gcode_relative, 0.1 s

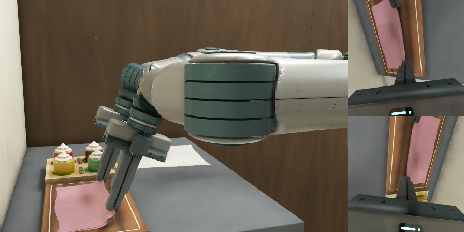R 741 76 48, 32 17 -93, 83 42 37, 2. L 657 236 49, 32 16 -93, -83 -42 -36, 2. Base. Camera 409 924 368, 17 -97 -18, -98 -18 1

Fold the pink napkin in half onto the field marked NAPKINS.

T1 G91 G1 X-1.1 Y0.1 Z-0.6 A-0.3 B0.4 C0.0 S4.1
T2 G91 G1 X-1.0 Y-0.3 Z-0.3 A0.0 B0.0 C0.0 S3.1
